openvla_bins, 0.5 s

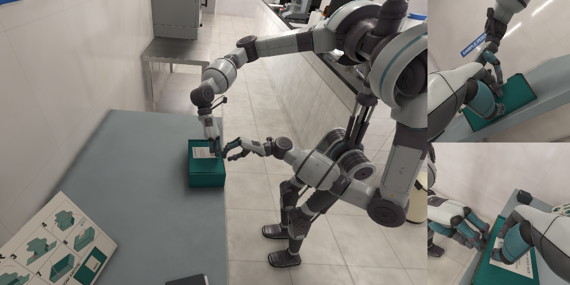R 10 34 1056, 13 79 60, 9 59 -80, 19, tips 24 30 154, 23 84 154, 9 55 93. L 69 64 1098, -77 52 36, 63 57 53, 20, tips 22 -38 153, 30 -78 155, 5 -79 155. Base. Camera 1575, 8 -77 -63

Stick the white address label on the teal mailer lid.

106 116 116 128 128 128 8 126 140 127 128 121 128 128 128 128 128 128 128 128 128 128 43 128 128 128 128 128 128 129 128 128 128 128 128
